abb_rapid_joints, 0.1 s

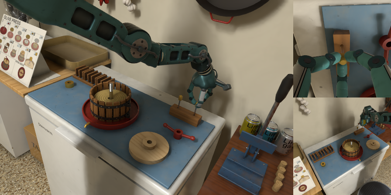R joints 33 52 32 -7 -44 -165, 598 -342 121, 4 2 -100, -72 69 -1, 9, tips 0 -11 151, 12 7 152, -11 6 151. Torso joints 811. Base. Camera -188 -418 611, 78 30 -54, 41 -91 8
MoveAbsJ [33.0,52.0,31.9,-7.4,-43.6,-165.0], vmax, fine, tool0;
g_MoveTo 8.8;
Set_thumb [0.0,-11.4,151.0];
Set_index [11.9,6.9,151.7];
Set_middle [-11.2,6.5,151.2];
Set_torso [811.3];
Set_base [0.0,0.0,0.0];

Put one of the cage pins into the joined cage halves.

MoveAbsJ [33.1,51.1,35.3,-7.1,-46.0,-165.4], vmax, fine, tool0;
g_MoveTo 32.5;
Set_thumb [0.0,17.6,130.7];
Set_index [-24.7,-13.9,118.3];
Set_middle [24.1,-14.1,118.9];
Set_base [-0.1,0.0,0.0];
